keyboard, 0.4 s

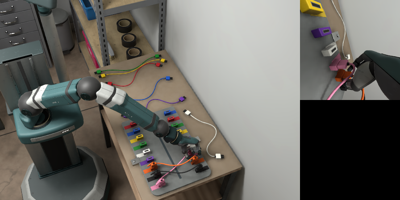R 203 1385 823, 29 82 -50, 91 -8 40, 13, tips 14 28 124, 15 68 125, 7 44 67. Base. Camera 1434, 0 76 65, 100 0 0

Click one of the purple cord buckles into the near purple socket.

> a2 r18 w2 z12 thumb 1 -1 0 index 0 1 0 middle 0 0 4
